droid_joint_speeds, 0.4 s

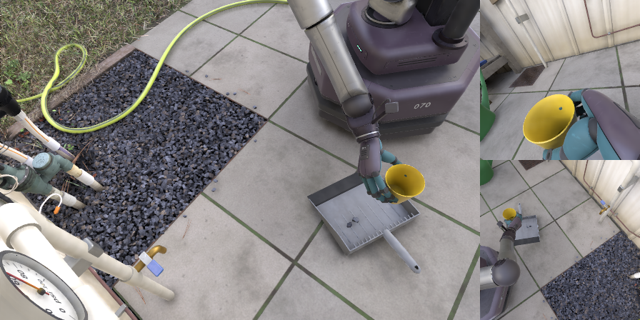R joints -21 71 43 116 -33 -33 36, 160 495 193, -66 55 -51, 67 74 -7, 69, tips 15 6 125, 21 90 125, 4 90 125, -12 86 122, -27 87 110. Torso joints 36. Camera 531 817 906, 3 -55 -84, -99 10 -10

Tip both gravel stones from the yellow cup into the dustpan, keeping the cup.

[0.00, 0.02, -0.01, 0.00, -0.05, -0.07, -0.04, 0.43, 0.000, 0.000, 0.000, 0.000, 0.000, 0.000, 0.000, 0.000, 0.000, 0.000, 0.000, 0.000, 0.000, 0.000, 0.000, 0.000]
